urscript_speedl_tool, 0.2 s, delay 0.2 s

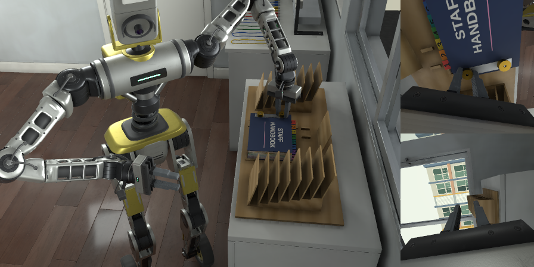R -119 873 888, 95 1 -32, -4 100 -8, 30. L 257 945 1301, 0 100 0, -82 0 58, 22. Base. Camera 1894, -3 62 78, 100 5 0

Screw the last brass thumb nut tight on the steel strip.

speedl(in_tool([0.000, 0.000, 0.000, 0.00, 0.00, 0.00]), a=5) # right
rq_move(186) # right
speedl(in_tool([0.000, 0.000, 0.000, 0.00, -0.01, 1.95]), a=5) # left
rq_move(255) # left
set_base([0.000, 0.000, 0.00])
